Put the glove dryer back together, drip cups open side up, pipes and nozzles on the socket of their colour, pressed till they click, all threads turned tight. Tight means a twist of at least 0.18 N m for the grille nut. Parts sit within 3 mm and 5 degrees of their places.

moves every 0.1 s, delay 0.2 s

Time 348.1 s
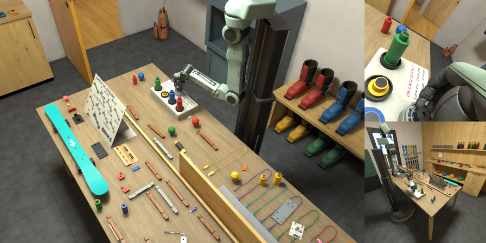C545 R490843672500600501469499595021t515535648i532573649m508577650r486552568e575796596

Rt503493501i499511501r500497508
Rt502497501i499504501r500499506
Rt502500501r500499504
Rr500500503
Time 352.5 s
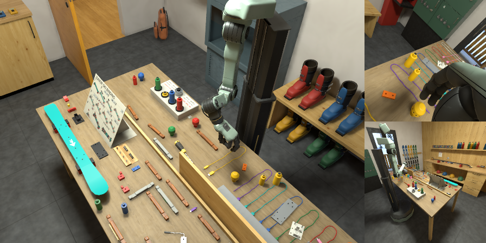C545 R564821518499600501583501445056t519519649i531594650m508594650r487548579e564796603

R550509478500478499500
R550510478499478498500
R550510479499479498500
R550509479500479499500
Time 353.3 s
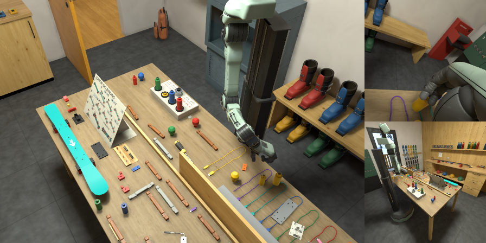C545 R608829499499600501600501508056t519519649i531594650m508594650r487548579e569792572

R544518487499485498500
R529521492500491499500
R513520496
R503512499499499499500
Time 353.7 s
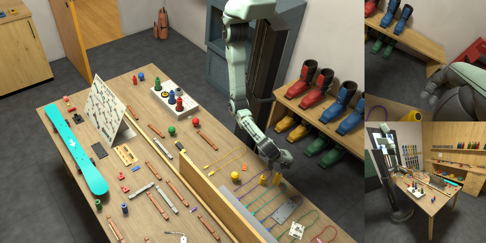C545 R628837493499600501595500533056t519519649i531594650m508594650r487548579e577786559

hold
hold
hold
R501502500
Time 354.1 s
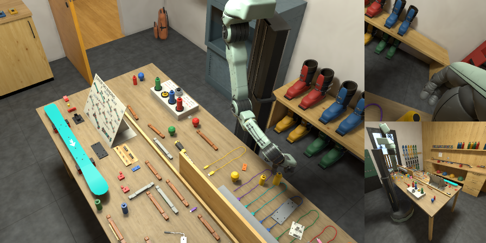C545 R629841492500600500594500534056t519519649i531594650m508594650r487548579e577786559

R501508500
R500515500t500504500i500498500m500498500
R500521500t500507500i500495500m500495500
R500524500i500495500
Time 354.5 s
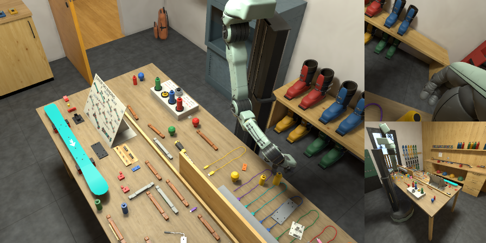C545 R630844492500600500594500534056t519519649i531594650m508594650r487548579e578786559

R500522500t500505500i500495500m500495500
R500517500t500504500i500495500m500495500
R500509500t500504500i500495500m500495500
Rt500504500i500495500m500495500
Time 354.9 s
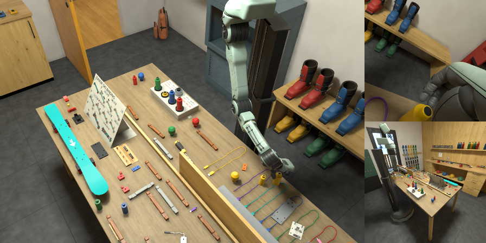C545 R630853492500600500594500534043t519526649i531588650m508588650r487548579e578785558

Rt500504500i500495500m500495500
Rt500504500i500495500m500495500
Rt500500499i500499500m500495500
Rt500502500i499499500m500499500
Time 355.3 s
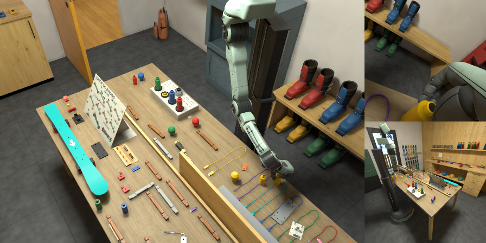C545 R630855492500600500594500534033t519530649i531582650m508582650r487548579e578785558

Rt501508498i499497499m500499499r500500499
Rt501513498i499495499m500497499r500500496
Rt501510498
Rm500496498r500500496
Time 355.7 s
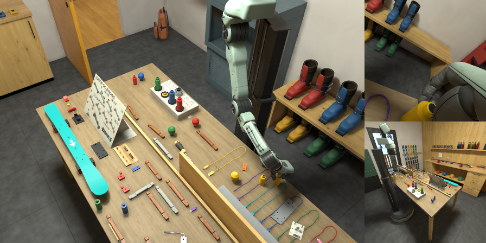C545 R630855492500600500594500534031t520530649i531581650m508581650r487548579e578785558

Ri500494498r500500497
Rt500509498r500500497
R500498500t500510498m500496499r500501497
R499489500i499494499r500501497
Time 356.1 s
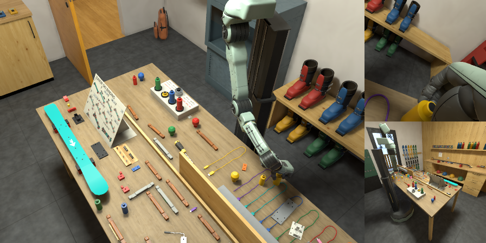C545 R630855492500600500594500534030t520531649i531581650m508580649r487548574e578785558

R498478500500501500500t501511498r500501497
R494466501500504500500m500495499r500501497
R487457501500507500500t502512497m500495498
R477455501501512500500t502513497i499493498m500494498r500501498
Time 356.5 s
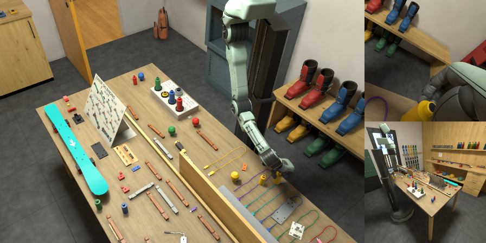C545 R628845492500600500595500532030t519531649i531581650m508581650r487550569e577786560

R469459501501517500500r500502499
R462465501501521500500
R457470502501524500500
R454476505500525500500
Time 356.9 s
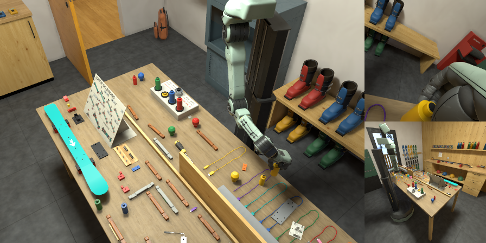C545 R618829493501600499599500512030t519531649i531581650m508580650r487552568e570790568

R452481509500527501500
R451485512501527501500
R451487513501527501500
R451489514501528501500
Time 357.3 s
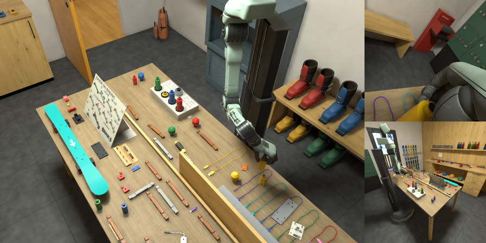C545 R597818496501600499596499472030t519531649i531581650m508580650r487552568e564794581

R450491516500528501500
R450493518500528501500
R451493518501528501500
R451493518501528501500
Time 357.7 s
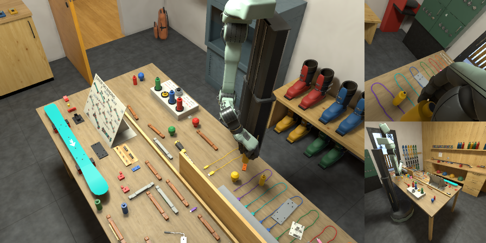C545 R575814503501600499576499435030t519531649i531581650m508580650r487552568e563796596

R450495519500528501500
R450496520500528501500
R451496520501528501500
R451496520501528501500
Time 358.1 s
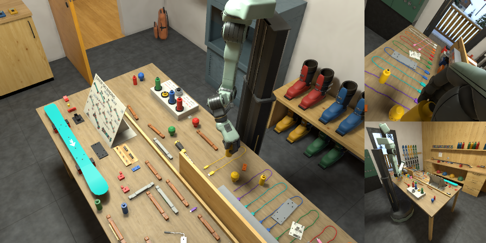C545 R553811511501600499542499409030t519531649i531581650m508580650r487552568e566796607

R451496521501528501500
R452497523501528501500
R452497524501528502500
R453497525501528502500
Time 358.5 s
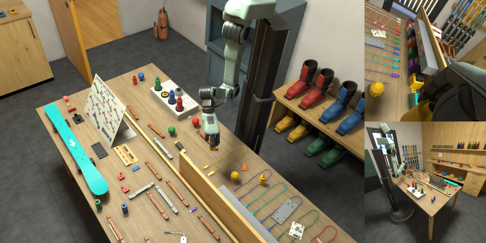C545 R532809521502600499500499400030t519531649i531581650m508580650r487552568e571796611

R454497527501529501500
R455497529501530501500
R456497531501530501500
R458498533501530501500
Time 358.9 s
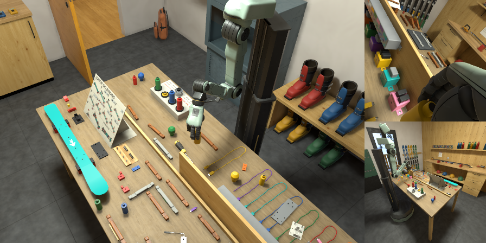C545 R512807533501600499457500410030t520531649i531581650m508580650r487552568e574796611

R460498536501530501500
R462499538501529501500
R464499540501529501500
R467499542501530501500
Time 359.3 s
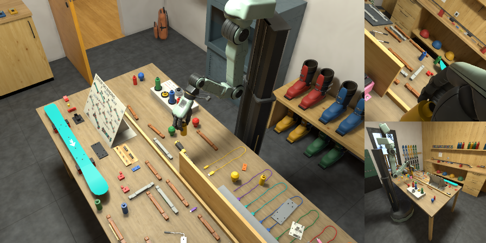C545 R494806548501600499422500438030t520531649i531581650m508580650r487552568e575796609

R470499543501529501500
R473500546502528501500
R475501548502528501500
R479501549501528501500
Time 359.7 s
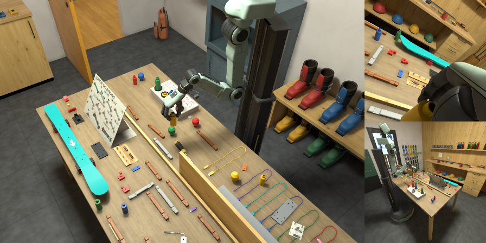C545 R480805567501600499403500477030t520531649i531581650m508580650r487552568e574796606

R482501550501527500500
R483502551502527500500
R484503552502527500500
R486505552502527500500
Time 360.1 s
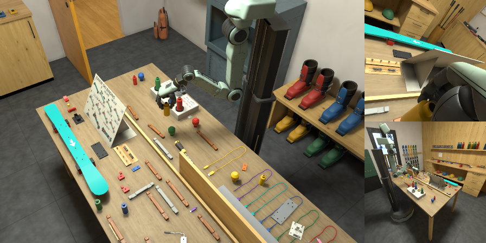C545 R472806589500600498402501519030t520531649i531581650m508580650r487552568e571796604

R487506552502528500500
R488507551501528500500
R490508552501527500500
R493510552502527500500
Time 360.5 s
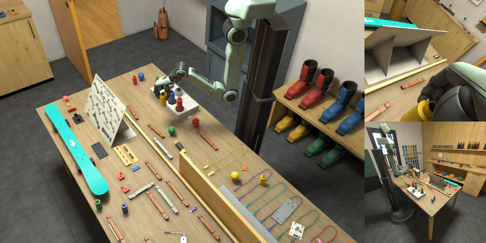C545 R466808612500600499418501557030t520531649i531581650m508580650r487552568e564796603

R495512552502528500500
R498515551501528500500
R500517551501527500500
R503519550502527500500
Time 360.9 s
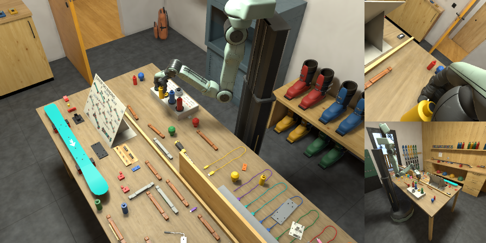C545 R463813635500600499449501586030t520531649i531581650m508580650r487552568e557796604

R504521549502526500500
R505523547501525500500
R505524542501523499500
R503523529501516499500
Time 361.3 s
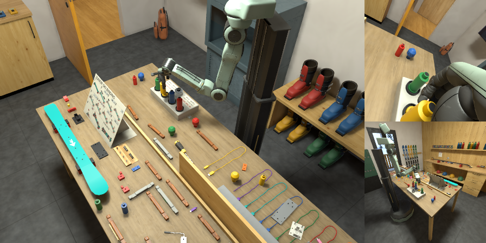C545 R465821657500600499487501599030t520531649i531581650m508580650r487552568e550795607

R501521514501508500500
R500513505
hold
R501500499501500500500
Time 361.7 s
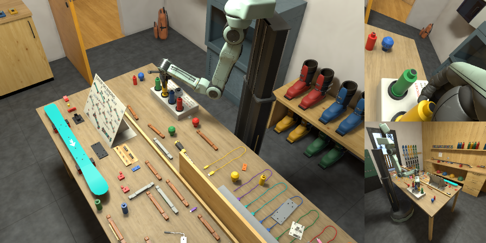C545 R466831667500600499507501600030t520531649i531581650m508580650r487552568e547795609

hold
hold
hold
hold
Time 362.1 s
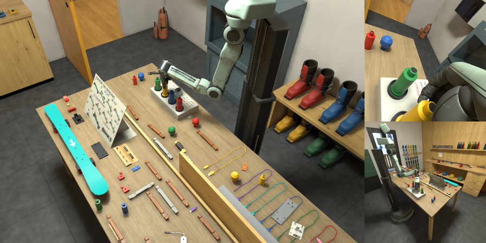C545 R467831667500600500507500600030t520531649i531581650m508580650r487552568e547795609

R499500501t503523494i498488497m499489496r500499501
R498501502t504537486i497481494m499482492
R498504501t505542483i497478493m499480491
R500506500i497477493
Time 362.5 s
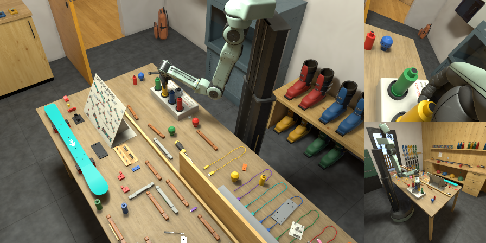C545 R466831668500600500507500600029t520532648i531581650m508579649r487551568e547795609

R501506499m499480492r500500499
R500506500
R500504500m499480491
hold
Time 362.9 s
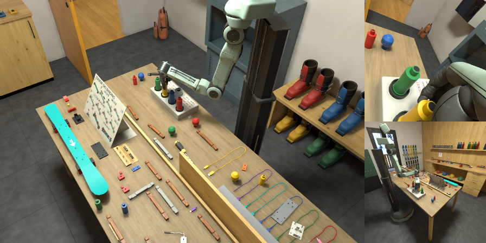C545 R466834668500600500507500600028t520533648i531581650m507579649r487551568e547795609

hold
hold
R500506500
R500514500
R500517500
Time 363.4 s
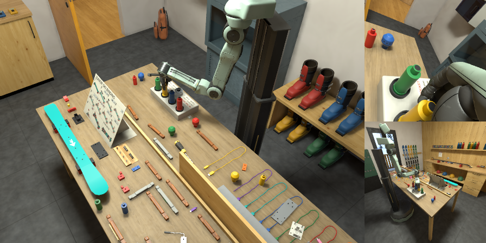C545 R466835668500600500507500600028t520533648i531581650m507579649r487551568e548795609

R501518500
R501519500t505542482m500481492r500501500
R500517500
R499513500
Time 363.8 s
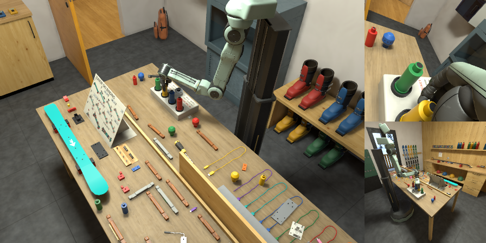C545 R466837668498600501507499600027t519532648i531580650m507578648r487551568e548795609

R500508500
R500502500
R500498500
R500498500
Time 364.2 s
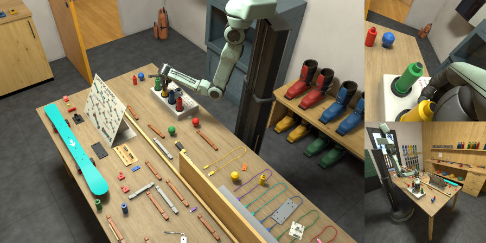C545 R466837668499600500507500600028t519532648i531580650m506578649r487552568e548795608

R500498500
hold
hold
Rt502522494i499489497m501490497
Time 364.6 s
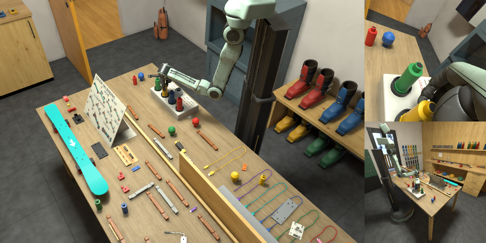C545 R466837668500600500507500600028t519532648i531580650m507579649r487552568e548795608

R500499501t500501500i500499500m500499500
Rt500499500i500501500m500501500
hold
Rt500501500i500501500
Rt500500499i500501500m500501500
Rt500497500i500505500m500505500r500500501
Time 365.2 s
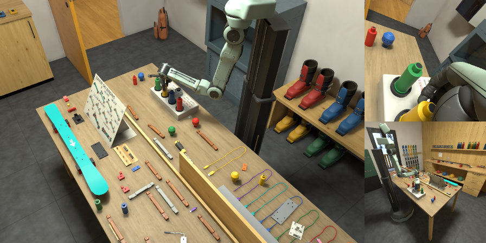C545 R466837668500600500507500600033t519529649i531582650m507580649r487552568e548795609

Rt500492500i500508500m500511500r500498505
Rt500491500i500508500m501511500r500499506
Rt500495500m501506500r500499506
Rm501501500r500499506
Rr500498505
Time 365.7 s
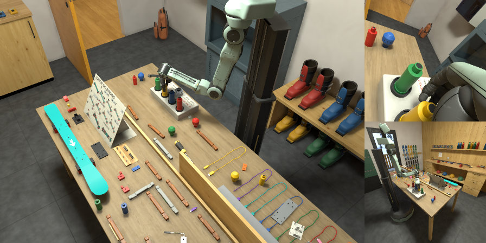C545 R466837668500600500507500600050t519521648i531590650m507591649r487551573e548795609

R500499499r500498504
R500489499t501501500
R500477499500499500500
R499468492500495500500
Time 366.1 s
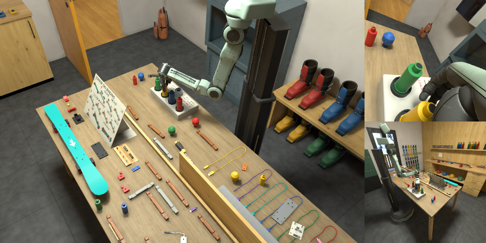C545 R466836668500600500507500600051t519521648i531591650m508591649r487548579e548795609

R499465481500490500500t500501500i500498499m500499500
R499471466500481499500t500502500
R498481453500474499500t501511498i499494499m500495499r500500498
R498486448500471500500t500502500i500499500m500498500r500500501
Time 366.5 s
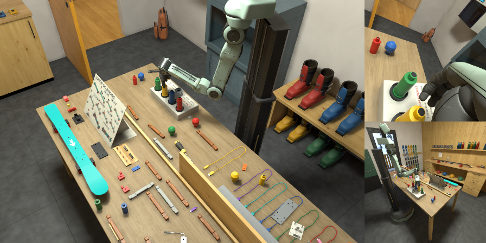C545 R465822662499600500495500600049t520522648i531590650m508591649r487548579e550795607

R498488447499470500500t500508499i500497500m500496499r500500499
R500490447499470500500t499496501i500502501m500501501r500500501
R502491447499470500500
R504491446499469500500r500500501
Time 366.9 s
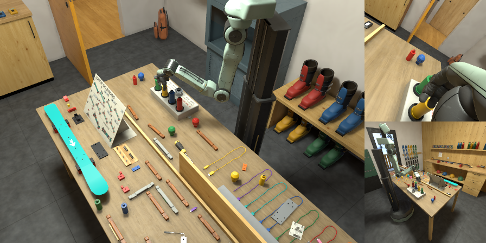C545 R464815639500600501453499588039t520529648i531586649m508587649r487548579e560796603

R506491447499469500500
R509492447499469500500t500499500
R511493447498469499500
R512494447498470499500
